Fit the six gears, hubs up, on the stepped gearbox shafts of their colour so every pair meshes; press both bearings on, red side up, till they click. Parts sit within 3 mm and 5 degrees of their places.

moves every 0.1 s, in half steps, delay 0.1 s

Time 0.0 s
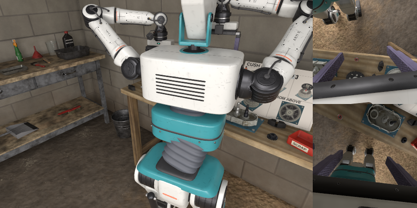C529 R567573477500600500589500454128e630519437 L504593505500600500411500546128e430520495

hold
B500500499
B500500495
B500500489
B500500484
B500500479
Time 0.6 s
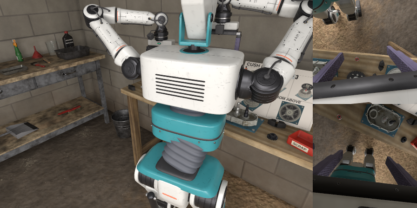C529 R568573476500600500588500452128e630519435 L505593506500600500412500548128e431520496

B500500473
B500500468
L502500500 B500500464
B500500459
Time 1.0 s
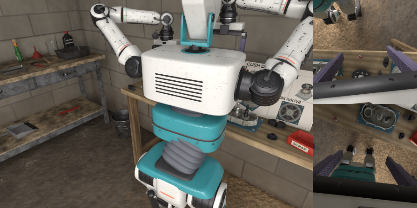C529 R574573472500600500583500444128e632519424 L514593507500600500417500556128e441520506

B500500454
R502500498 B500500449
B500500445
B500500442
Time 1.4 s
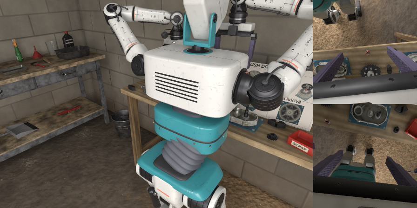C529 R581573465500600500575500434128e632519412 L526593508500600500424500566128e451520514

B500500438
B500500434
B500500431
B500500428
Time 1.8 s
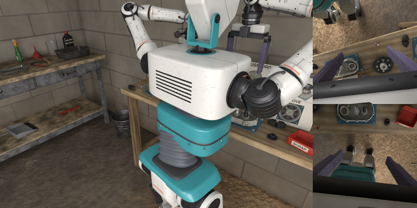C529 R589573453500600500562500421128e630519391 L544593505500600500438500579128e472520526

B500500425
L502500500 B500500423
B500500421
B500500419
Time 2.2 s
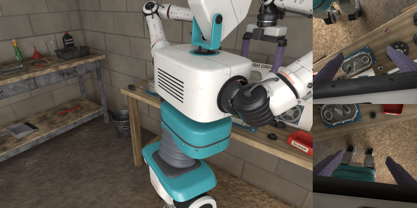C529 R597573435500600500539500408128e619519362 L566593497500600500460500592128e506520536

B500500417
B500500416
B500500416
B500500415
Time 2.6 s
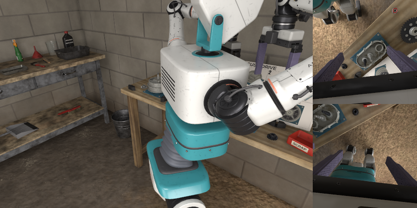C529 R600573416500600500515500401128e602519339 L586593484500600500485500599128e538520537

B500500415
B500500415
B500500415
B500500416
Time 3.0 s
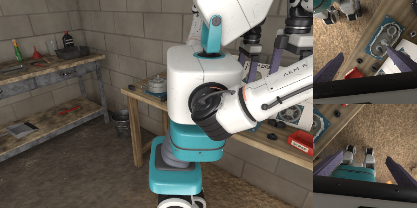C529 R598573398500600500492500400128e586519325 L600593468500600500508500600128e561520532

B500500418
B500500419
B500500421
B500500423
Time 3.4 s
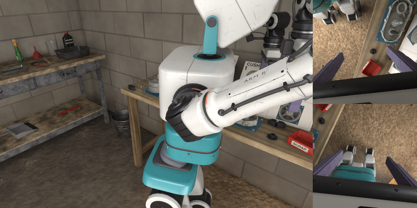C529 R592573380500600500467500406128e561519313 L611593447500600500533500594128e590520518

B500500426
B500500428
B500500431
B500500435
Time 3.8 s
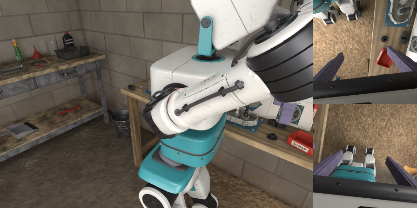C529 R581573364500600500444500417128e531519306 L617593423500600500556500583128e616520496

B500500439
B500500442
L500500502 B500500446
B500500450
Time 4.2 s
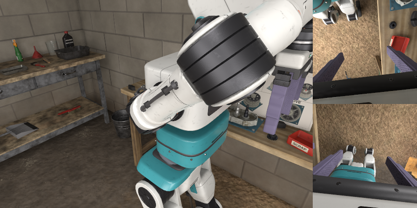C529 R570573354500600500430500429128e512519307 L617593406500600500570500571128e629520478

B500500455
B500500459
B500500464
B500500469
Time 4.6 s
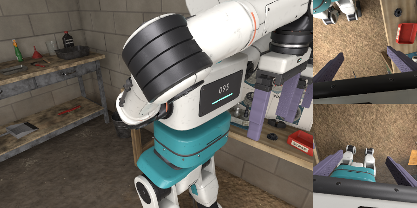C529 R563573349500600500422500438128e501519308 L615593395500600500578500562128e635520467

B500500474
R502500502 B500500479
B500500485
L500500502 B500500490
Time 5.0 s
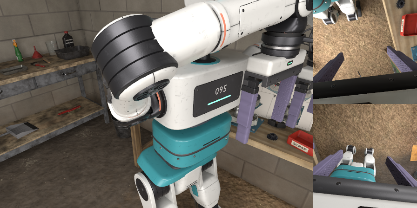C529 R557573346500600500417500445128e492519311 L613593387500600500583500555128e639520458

hold
B497500500
B491500505
B482500509
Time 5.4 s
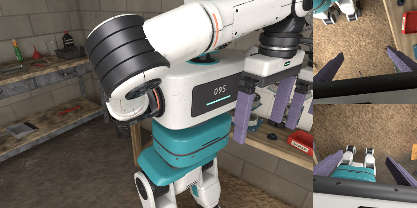C529 R556573346500600500416500446128e490519313 L612594387500600500584500554128e639520458

B474500512
B466499516
B458499520
B452499523
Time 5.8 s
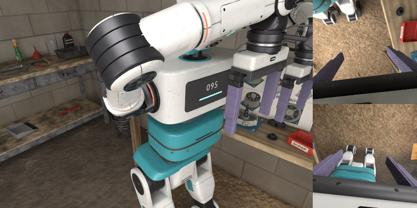C529 R553573356500600500418500443128e488519319 L608594399500600500582500557128e632520469

B446499526
B441499528
R500500500 B437498530
B435498532
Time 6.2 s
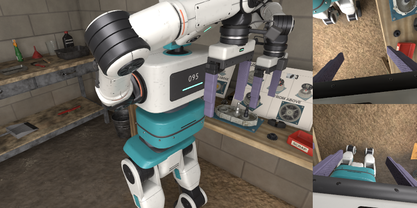C529 R542573381500600500423500436128e481519341 L593594428500600500577500564128e609520505

B432498533
L500500502 B431498533
B431498534
B432498534
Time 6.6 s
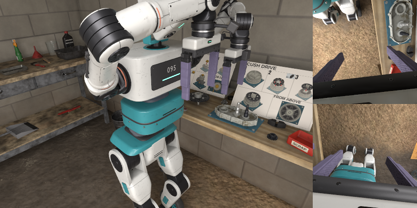C529 R528573407500600500430500429128e471519362 L574593460500600500570500572128e581521538

B433498532
R500500500 B436498530
B440498529
B445498527
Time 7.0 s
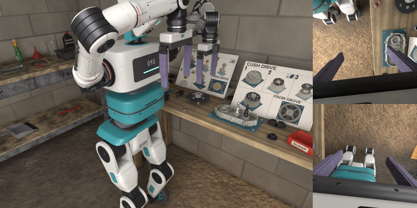C529 R512573432500600500437500422128e460519380 L552593489500600500563500578128e553521566

L502500498 B451499524
B458499520
B465500517
L502500496 B472500514
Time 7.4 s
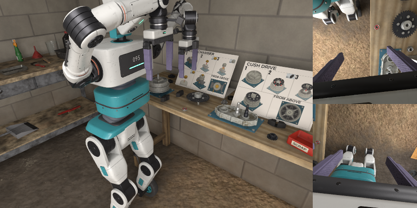C529 R500572447500600500442500418128e453519390 L537593506500600500557500582128e536521581

B480500510
B488500506
hold
hold
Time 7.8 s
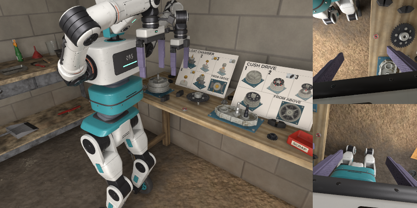C529 R494572454500600500445500416128e449519396 L529593514500600500555500584128e525520589

B500500500
L502500500
L508496506498496498500
L522494512496490496500
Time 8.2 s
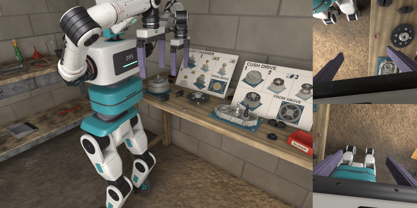C529 R494573454500600500445500416128e449519396 L529593514500600500554500584128e525521589

L534492517496486496500e488514524
L544490525496480494500e485516530
L555488533494476494500e485526540
L561490541492472494500e485536544
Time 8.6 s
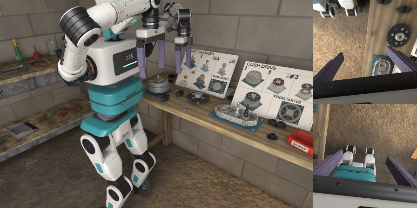C529 R494573454500600500445500416128e448519396 L536592518503600497545501589128e523524594

L565496551492470494500e483546546
L565502555490468496500e485556546
L563510559490466498500e489562542
L561520559492468500500e495568536
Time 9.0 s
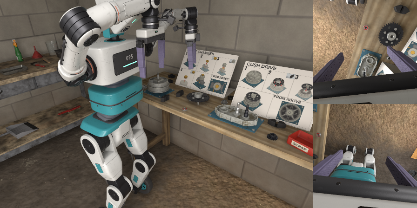C529 R494573454500600500445500416128e448519396 L550591528507599490524508597128e520535604

L557530553494470502500e503574528
L551540545496472506500
L545548535498476508500e518578508
L538554525500480508500e524578500
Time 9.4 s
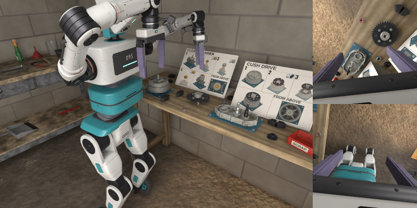C529 R494573454500600500445500416128e448519396 L562597539507599486502514599128e521551611

L532556513502484508500e530568487
L528552501504488508500e534564481
Re500498500 L526550492508492506500e539558471
L524544484510496504500e539544467
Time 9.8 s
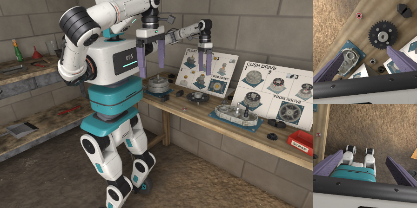C529 R494572454500600500445500416128e448519396 L571610542501599487487513598128e529570607

L524536478510498502500e539534463
L520528478510500502500e535526463
L516520480510502500500e529518467
L512516484510502500500e525512470
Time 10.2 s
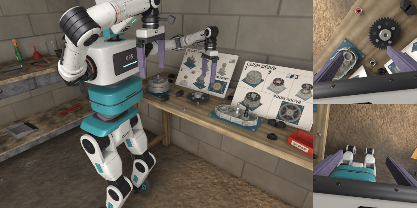C529 R494573454500600500445500416128e448519396 L575616538499600494486506599128e535575600

L510512488508500500500e520510476
L508506490504500498500e512502486
L504502494
hold
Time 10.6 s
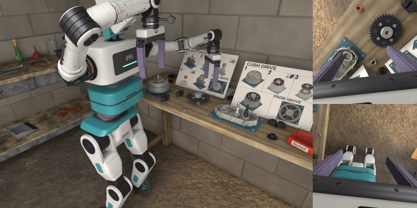C529 R494573454500600500445500416128e448519396 L577619535500600500487500599128e540577595

L500500500500500500500
hold
hold
L518520508500500500460
L538540515500500500460
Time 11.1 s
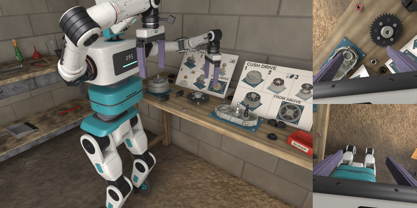C529 R494573454500600500445500416128e448519396 L578619535500600500487500599128e540577595

L550554521500500500460
L554558523
L556560525500500498460
L556558525500500498460
